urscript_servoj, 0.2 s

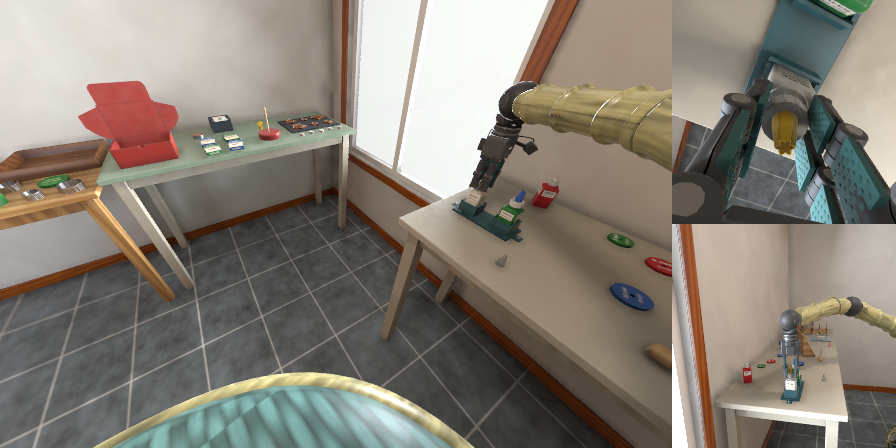R joints 117 -10 55 46 136 84 139, 887 220 968, 0 -1 -100, -100 6 0, 31. Torso joints 469. Base. Camera 108 62 1328, 52 57 -64, 74 -68 0
servoj([2.0386, -0.1774, 0.9592, 0.8094, 2.3784, 1.4676, 2.4222])
rq_move(185)
set_torso([0.469])
set_base([0.000, 0.000, 0.0000])

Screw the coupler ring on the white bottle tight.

servoj([2.0667, -0.1915, 0.8934, 0.8193, 2.4457, 1.4369, 2.7900])
rq_move(162)
set_torso([0.471])
set_base([0.000, 0.000, 0.0001])
